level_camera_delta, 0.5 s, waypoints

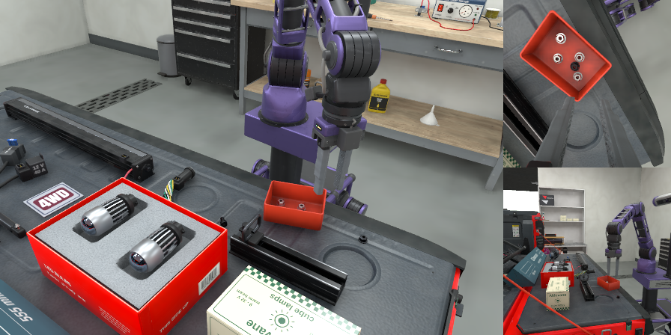R 158 408 564, 0 100 0, 92 0 38, 32. Camera 1376, 2 55 83, 100 -3 0

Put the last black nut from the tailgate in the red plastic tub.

R569544459500498500500
